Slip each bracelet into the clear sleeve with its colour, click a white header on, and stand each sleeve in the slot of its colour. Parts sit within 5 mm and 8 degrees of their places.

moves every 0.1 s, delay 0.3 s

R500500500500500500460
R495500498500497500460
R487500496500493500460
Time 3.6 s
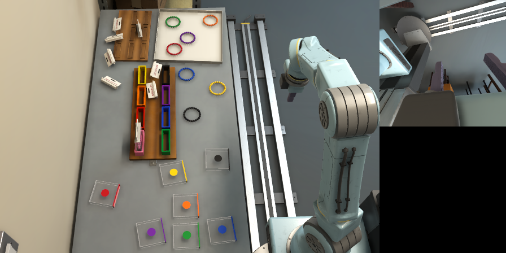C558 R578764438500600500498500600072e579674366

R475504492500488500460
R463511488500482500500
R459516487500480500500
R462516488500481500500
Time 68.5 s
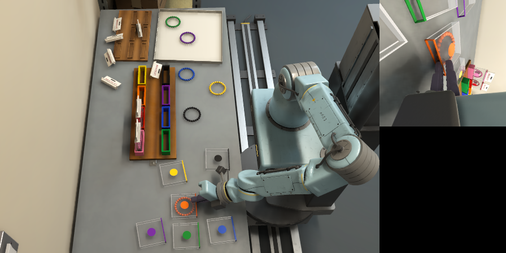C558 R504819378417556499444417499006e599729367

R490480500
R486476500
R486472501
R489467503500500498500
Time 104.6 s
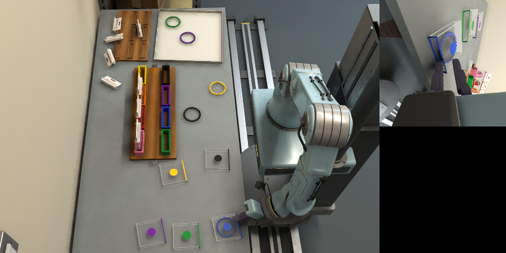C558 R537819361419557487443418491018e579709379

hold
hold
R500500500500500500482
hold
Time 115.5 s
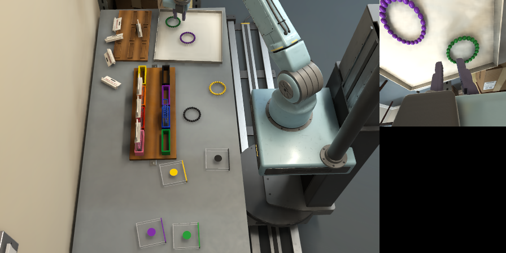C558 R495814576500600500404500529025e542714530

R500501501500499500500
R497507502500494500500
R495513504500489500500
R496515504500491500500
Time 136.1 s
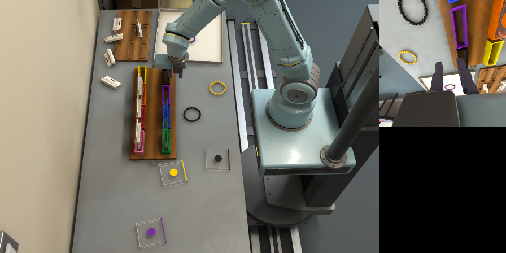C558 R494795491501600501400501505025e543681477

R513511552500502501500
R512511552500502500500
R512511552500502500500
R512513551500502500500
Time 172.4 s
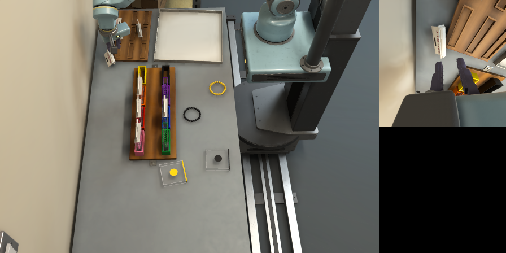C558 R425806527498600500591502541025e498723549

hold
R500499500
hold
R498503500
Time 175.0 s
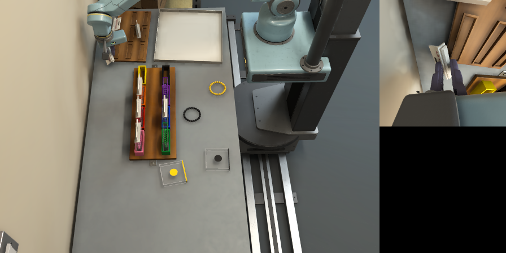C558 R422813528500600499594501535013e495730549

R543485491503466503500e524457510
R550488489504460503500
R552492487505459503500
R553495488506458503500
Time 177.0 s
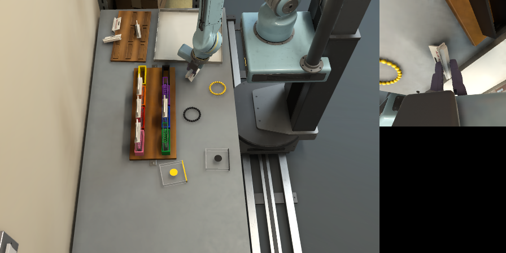C558 R504816508477597512416474547013e530692531

R501502499494500490500
R501503500492500485500
R502504499490499482500e472512540
R501504500488499479500e470518545
R502504499487500477500e466526551
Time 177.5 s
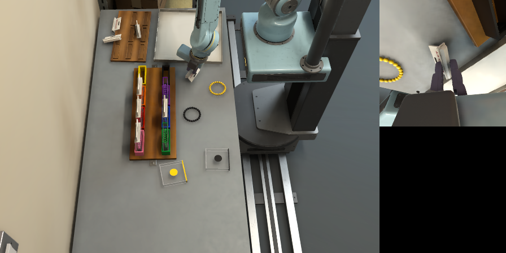C558 R504816508487599507414485548013e524693540

R501503499488500478500
R501501499490500482500
R501502499493500488500
R501505500
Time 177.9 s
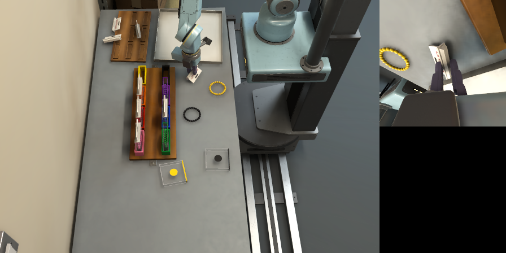C558 R505818508518598490414520547013e510703560

R500506500499500498500
hold
R500502500500500500510
R500502500500500500509
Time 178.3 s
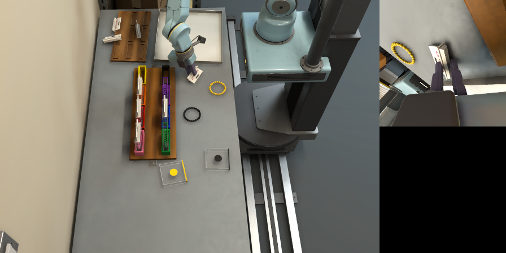C558 R505819508531593481418536544013e505710568

hold
R499503500
hold
hold
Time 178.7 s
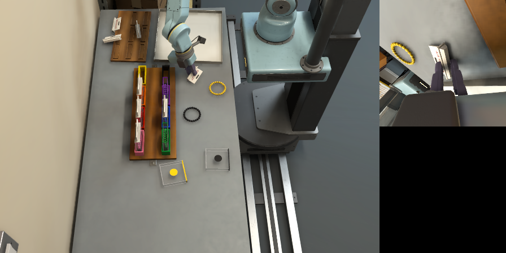C558 R506819507532593481418537544016e505710568

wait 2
R494495504
R490485505502503501540
R494479500508515503540
R499478493515528506540
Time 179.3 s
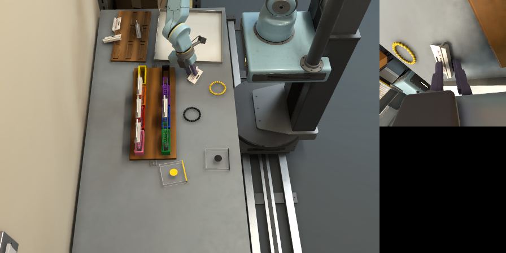C558 R506818507532593481418537544021e506710569

R500485490519536508535
R500493490518538509500
R500499491515538510500
R500501492513536511500
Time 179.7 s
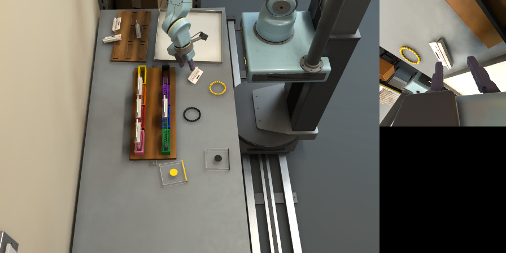C558 R503810507522597488433524570058e517697556

R500502492511535512500
R500504491510534513500
R500505492508533514500
R500507492507533515500e526503456
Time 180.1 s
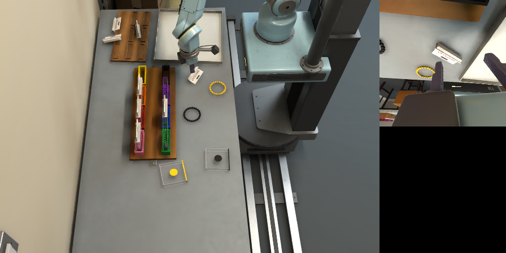C558 R503810503505600503480498598072e529690535

R500508492505531515500e524507458
R500509493503524512500
R500509496502516509500
hold
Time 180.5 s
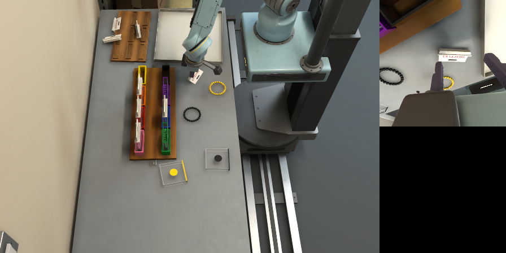C558 R503812500489598516531488594072e540692516

R500502500500502501500
R500500501
hold
hold
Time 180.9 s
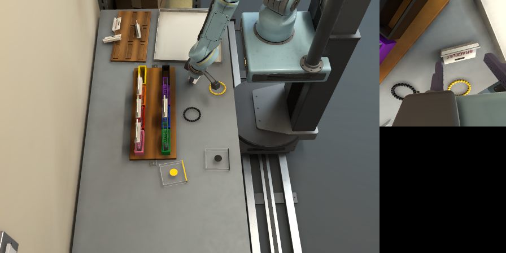C558 R503815498482596522550490586072e544694509

R500501500
R501506499
R502511498500499499500
R501513499
R499510501
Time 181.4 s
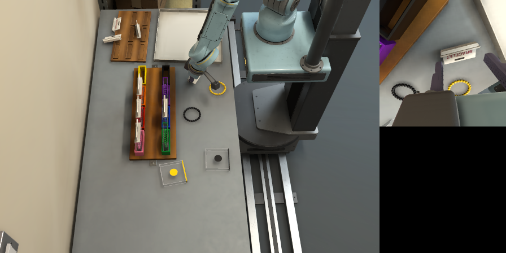C558 R503816498482596522551490586072e543695508

R499506502
R500503502499500500500
R501501501496499502500
R500500501494499503500
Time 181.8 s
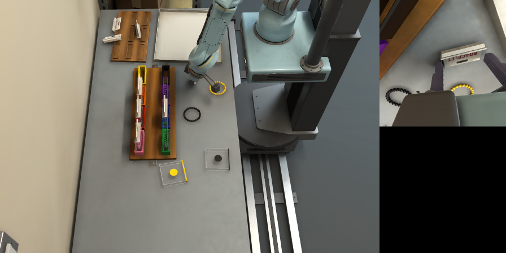C558 R503820498483596521550490586072e542697506

R500500500495499503500
R500500500496499502500
R501500500498499501500
hold
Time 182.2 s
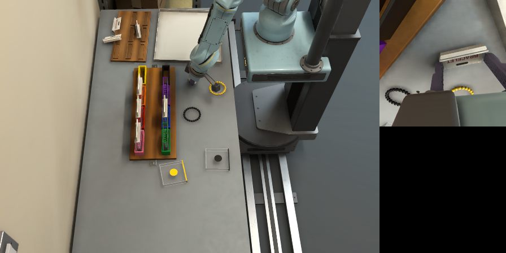C558 R503821499480597516549496587072e543696506

hold
R500500500500500500460
R500500500500500500460
R500500500500500500460
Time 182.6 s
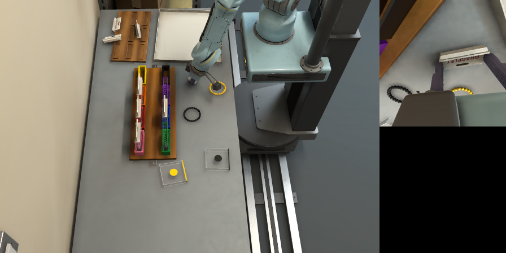C558 R504821498478597513548499588072e544696505

R500500500500500500490
R500500500500500500490
R500500500500500500490
hold
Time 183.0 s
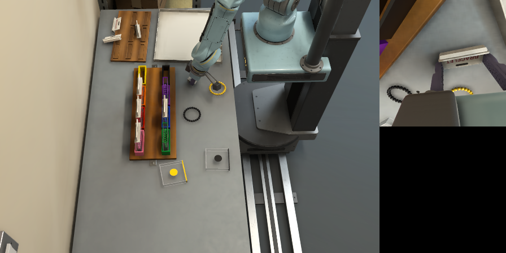C558 R504821499478597513548499588069e544696505

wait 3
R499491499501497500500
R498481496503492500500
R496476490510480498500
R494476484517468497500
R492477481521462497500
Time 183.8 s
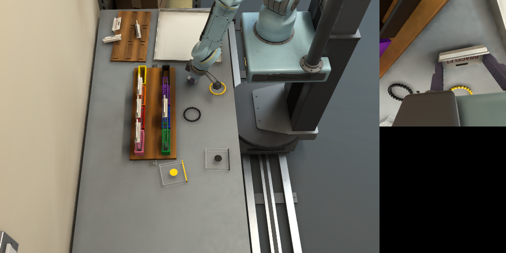C558 R503817498477596513543497590069e545694508

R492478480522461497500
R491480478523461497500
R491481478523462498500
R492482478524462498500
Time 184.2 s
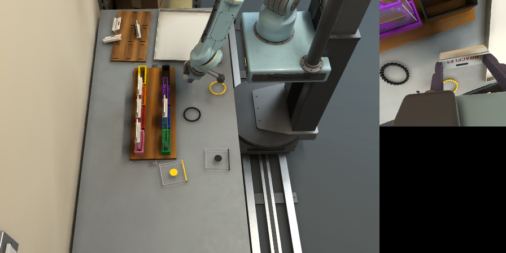C558 R500807490472592527491469595070e547692509

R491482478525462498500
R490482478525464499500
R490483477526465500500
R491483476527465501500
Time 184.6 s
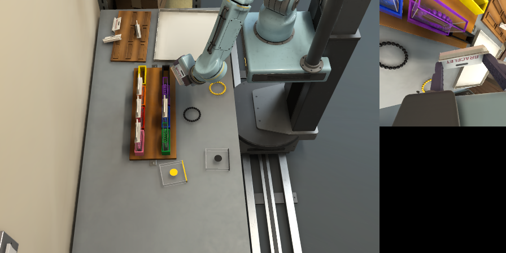C558 R496798481456581538443442558069e550694503

R490484476528466501500
R490484476528468503500
R490485474529469504500
R490485474530470506500
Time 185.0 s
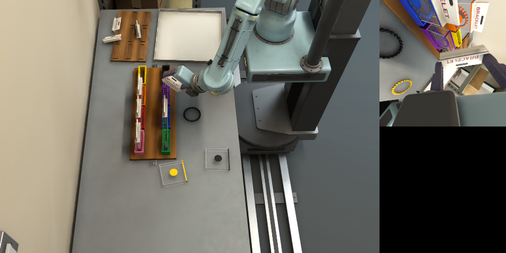C558 R491791471435565539428431497069e555697496

R490487474530472507500
R490488472531473509500
R490489471531474511500
R490492471531476513500
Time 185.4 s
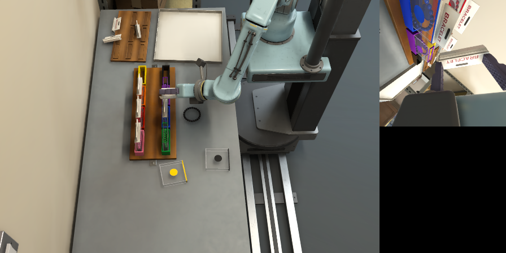C558 R487785459415544530447442438069e562702489

R491497471531479515500
R492507471529481516500
R493515474525484516500
R495519483516490511500
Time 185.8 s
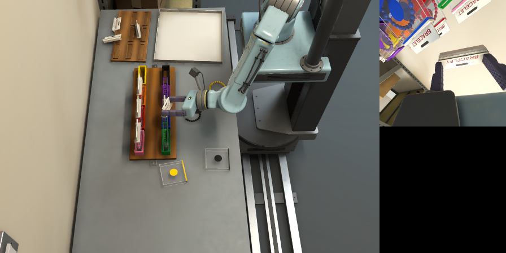C558 R482781447402517512484474405069e569711480

R498518493507496505500
R499510499
R500504500
hold
